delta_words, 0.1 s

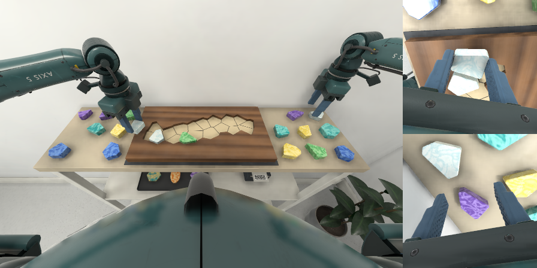R 422 357 432, 0 100 0, -25 0 -97, 62. L -219 346 335, -1 100 0, 28 1 96, 43. Base. Head 0 50. Camera 422, 0 77 64, 100 0 0

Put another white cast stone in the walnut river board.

R right 45 down 3 away 12 cw 15 tipright 1 L right 25 down 4 near 4 tipaway 0 close 10 B500500500
